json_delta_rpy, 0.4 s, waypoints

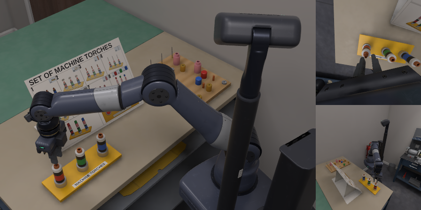R 370 513 151, 0 1 -100, 67 -75 0, 21. Base. Camera -514 693 1147, 62 -40 -67, -54 -84 0

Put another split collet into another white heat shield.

{"arm": {"position": {"x": 16.2, "y": -86.7, "z": 26.2}, "rotation": {"roll": 0.0, "pitch": 0.0, "yaw": -2.8}}, "base": {"forward": 0.0, "left": -0.1, "turn_left": 0.0}}
